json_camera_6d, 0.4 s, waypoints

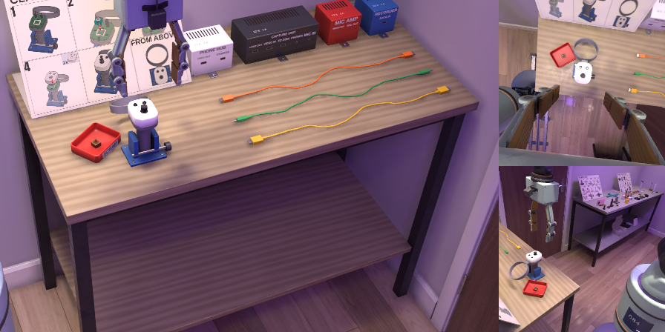R -211 -184 1761, -7 71 70, 90 -26 35, 108. Base. Camera 1342, 7 -72 -69
{"arm": {"position": [-0.211, -0.184, 1.761], "rotation": [-0.426, -0.655, 0.624, 0.902, -0.255, 0.347], "gripper": 0.108}, "base": [0.000, 0.000, 0.000]}

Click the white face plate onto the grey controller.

{"arm": {"position": [-0.198, -0.183, 1.731], "rotation": [-0.432, -0.642, 0.633, 0.899, -0.249, 0.361], "gripper": 0.110}, "base": [0.000, 0.000, 0.000]}
